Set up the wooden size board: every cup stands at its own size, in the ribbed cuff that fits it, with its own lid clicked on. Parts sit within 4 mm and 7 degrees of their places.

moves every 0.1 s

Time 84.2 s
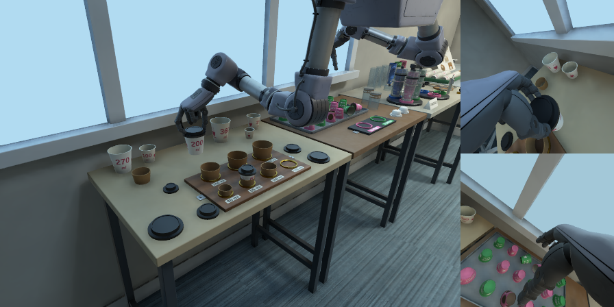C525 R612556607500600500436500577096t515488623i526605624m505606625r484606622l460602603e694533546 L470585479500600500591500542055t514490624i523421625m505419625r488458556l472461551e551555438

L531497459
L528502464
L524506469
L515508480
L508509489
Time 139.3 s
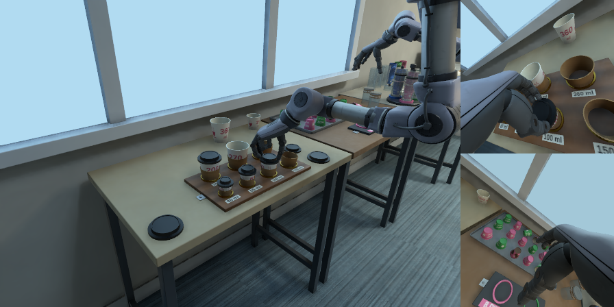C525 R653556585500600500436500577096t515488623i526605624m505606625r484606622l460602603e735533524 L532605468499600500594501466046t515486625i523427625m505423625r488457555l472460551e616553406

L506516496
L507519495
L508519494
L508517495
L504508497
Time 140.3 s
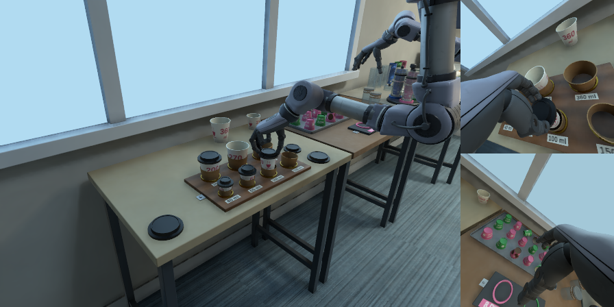C525 R653556585500600500436500577096t515488623i526605624m505606625r484606622l460602603e735533524 L531599468500600500594500466046t515485624i523426626m505422625r488457555l472460551e615553406

L499493500
hold
hold
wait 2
L502511500t501493499i500502499m500504499r500501501l500500501
L504521501t500498500i500497500m500500499r500502504l500501504
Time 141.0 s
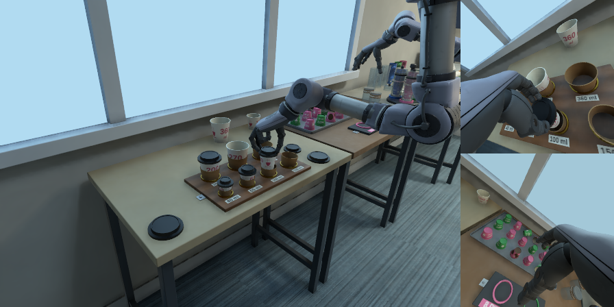C525 R653556585500600500436500577096t515488623i526605624m505606625r484606622l460602603e735533524 L531600468500600500594500466046t515485624i523426626m505422625r488457555l472460551e615553406

L504519501t500503500i501492500m500495500r500502506l501502507
L502508500t500506500i501490500m500494500r500503508l500501506
Lt500507500m500494500r500502507l500501505
L500500500t500504500m500497500r500501505
L500499501i500499500
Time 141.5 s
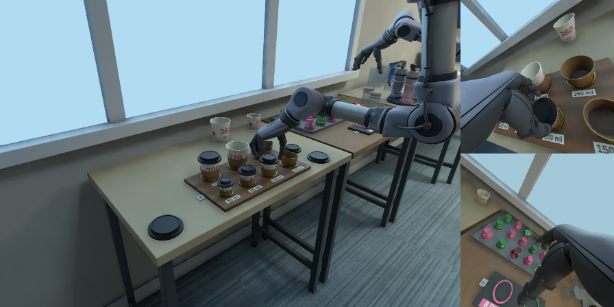C525 R654556585500600500436500577096t515488623i526605624m505606625r484606622l460602603e735533524 L532605468500600500594500466060t515491624i524416625m505416625r489461565l473462559e616553406

L500498500
hold
hold
hold
L496484498500499500500t500502500i500498500m500498500
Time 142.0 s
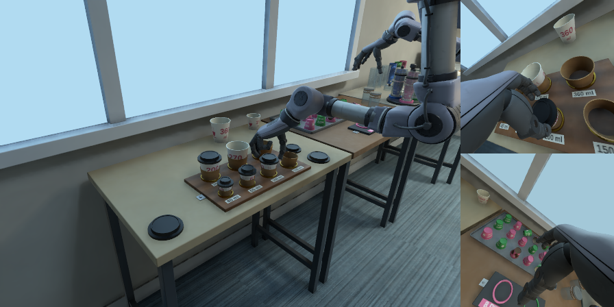C525 R654556585500600500436500577096t515488623i526605624m505606625r484606622l460602603e735533524 L532604468500600500594500466061t515491624i524416625m505416625r489460566l473462559e616553406

L491471493500497500500t500505500i500495500m500495500
L479472482500495500500t500508500i501492500m500491500
L468481471500493500500t500510500i501490500m500489500
L461490464500492500500t500511500i501491500m500489500
L459497463500492500500t500509500i501491500m500491500
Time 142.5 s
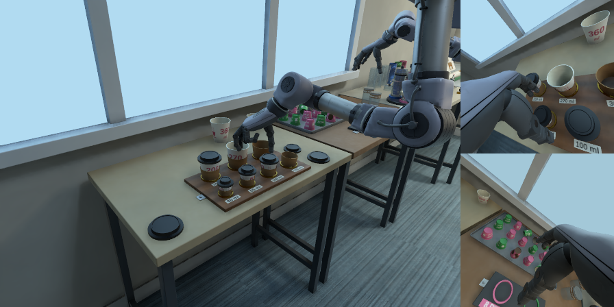C525 R653556585500600500436500577096t515488623i526605624m505606625r484606622l460602603e735533524 L517593455500600500597500477086t515504625i525403625m505402625r489460566l473462559e600551392

L461503464499493500500m500495500
L462506465499493500500
L461508464500492500500
L460509464500492500500
L461510464500492501500
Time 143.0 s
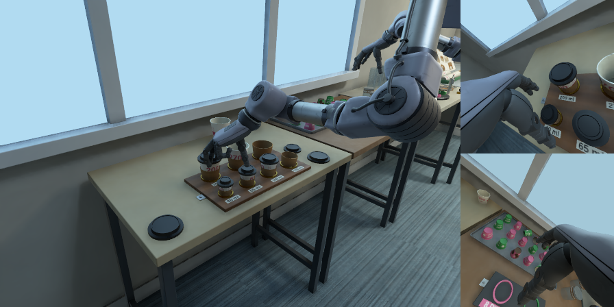C525 R654556585500600500436500577096t515488623i526605624m505606625r484606622l460602603e735533524 L496597436501600500600499490094t515507624i526399625m505399625r489460566l473462559e576537373

L461512465500492501500
L462513466500493500500
L462514466500493500500
L462515466500493501500
L463517466499492501500
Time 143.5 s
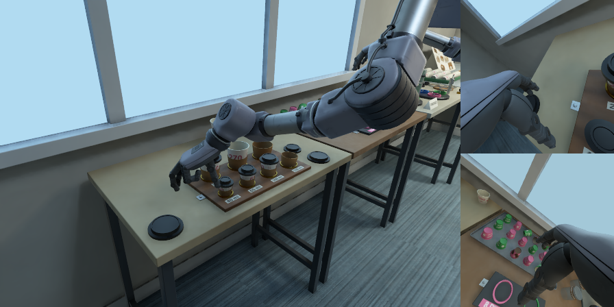C525 R654556585500600500436500577096t515488623i526605624m505606625r484606622l460602603e735533524 L475604418501600500600499504094t515507624i526399625m505399625r489460566l473462559e564530371

L463518467499492501500
L464519468500493501500
L469521471500493500500
L475520476499494500500
L483518485
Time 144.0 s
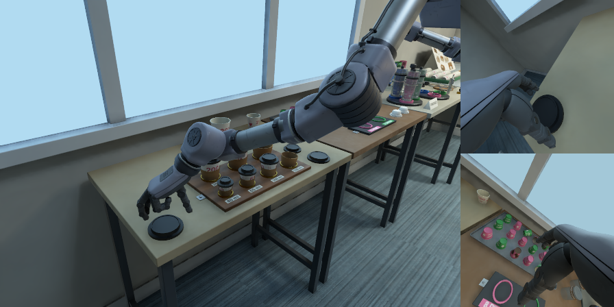C525 R654556585500600500436500577096t515488623i526605624m505606625r484606622l460602603e735533524 L458614402501600500599499516094t515507624i526399625m505399625r489460566l473462559e556533384

L492513494499499501500
L498508498
hold
L500501501500500500500
L500500501
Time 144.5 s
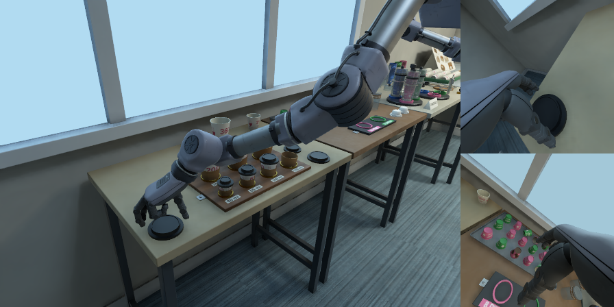C525 R654556585500600500436500577096t515488623i526605624m505606625r484606622l460602603e735533524 L457617402500600500599500517094t515507624i526399625m505399625r489460566l473462559e554535388

hold
hold
L500508500t500499500i500502500m500502500
L500514501t500496500i499505500m500505500
L501512501t500493500i499508500m500508500
Lt500490500i499510500m500510500
